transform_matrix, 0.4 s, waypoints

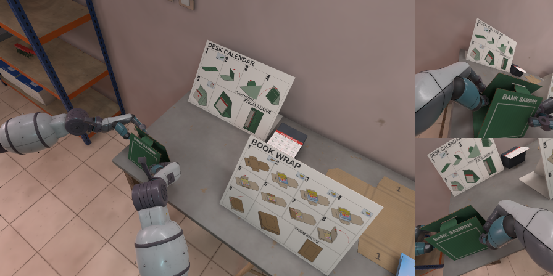R 717 236 71, -7 77 -63, 94 -17 -31, 0, tips 21 49 152, 25 66 155, 9 56 78. L 742 389 59, 30 -79 -53, -94 -33 -3, 0, tips 22 -49 153, 30 -66 153, 6 -69 155. Base. Camera 513 -287 958, 39 46 -79, 79 -61 3
right matrix: 0.342 0.937 -0.067 0.717 0.612 -0.169 0.773 0.236 0.713 -0.305 -0.631 0.071; gripper: 0.000; thumb: 0.021 0.049 0.152; index: 0.025 0.066 0.155; middle: 0.009 0.056 0.078
left matrix: 0.151 -0.942 0.298 0.742 -0.511 -0.333 -0.793 0.389 0.846 -0.032 -0.532 0.059; gripper: 0.000; thumb: 0.022 -0.049 0.153; index: 0.030 -0.066 0.153; middle: 0.006 -0.069 0.155
base: 0.000 0.000 0.000

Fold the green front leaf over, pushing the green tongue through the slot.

right matrix: 0.342 0.937 -0.067 0.718 0.612 -0.169 0.773 0.237 0.713 -0.305 -0.631 0.071; thumb: 0.027 0.058 0.150; index: 0.026 0.058 0.152; middle: 0.009 0.055 0.079
left matrix: 0.087 -0.937 0.338 0.738 -0.524 -0.331 -0.785 0.387 0.847 -0.108 -0.520 0.055; thumb: 0.024 -0.059 0.150; index: 0.030 -0.062 0.152; middle: 0.007 -0.061 0.151
